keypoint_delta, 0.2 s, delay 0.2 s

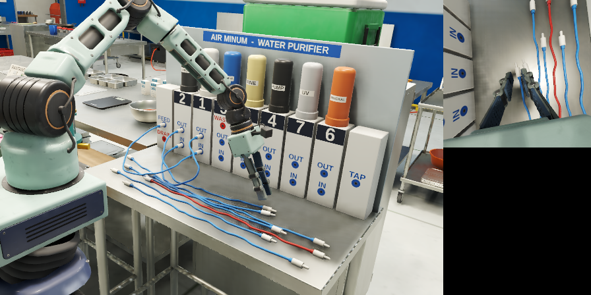R 143 500 971, 37 91 -20, -47 0 -88, 22. Base. Camera 563, 2 36 93, 100 -5 0

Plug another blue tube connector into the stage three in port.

R501512499500499501500499501 B500500500
